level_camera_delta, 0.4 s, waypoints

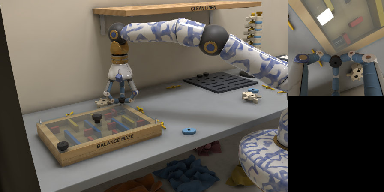R -94 381 1085, -1 100 -1, -87 0 48, 25, tips 0 -22 132, 18 9 132, -16 9 133. Base. Camera 433, -1 32 95, 100 3 0

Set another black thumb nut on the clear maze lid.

R502500501499609499485t500503499i494498498m502497499 B500500500
